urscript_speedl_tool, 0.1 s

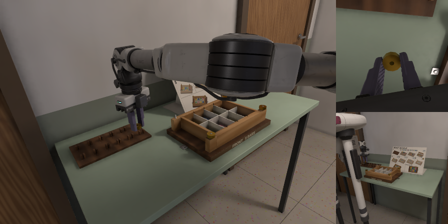R -127 331 598, 0 100 0, 58 -1 82, 25. Base. Camera 445, -3 44 90, 100 7 0

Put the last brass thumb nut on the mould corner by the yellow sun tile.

speedl(in_tool([-0.081, 0.150, -0.011, 0.00, 0.03, -1.91]), a=5)
rq_move(225)
set_base([0.000, 0.000, 0.00])
